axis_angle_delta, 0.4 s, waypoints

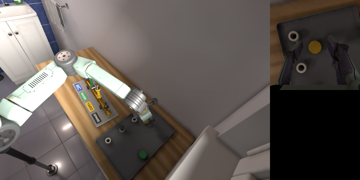R 783 -226 61, 43 -7 -90, -16 -99 0, 56. Base. Camera 460 -422 688, 46 47 -75, 78 -62 10

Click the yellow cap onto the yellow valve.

position: -0.1 0.0 -2.9
base: 0.0 0.0 0.0
